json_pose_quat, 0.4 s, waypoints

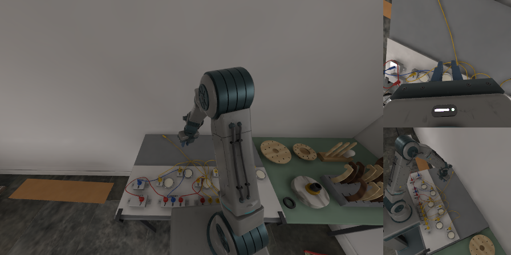R 503 148 165, 10 23 -97, 40 -90 -17, 21. Base. Camera 5 144 785, 72 -5 -69, -7 -100 0
{"arm": {"position": [0.503, 0.148, 0.165], "rotation": [0.102, -0.972, -0.196, -0.073], "gripper": 0.021}, "base": [0.000, 0.000, 0.000]}

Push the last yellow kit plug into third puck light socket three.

{"arm": {"position": [0.624, 0.239, 0.146], "rotation": [0.134, -0.917, -0.278, -0.254]}}
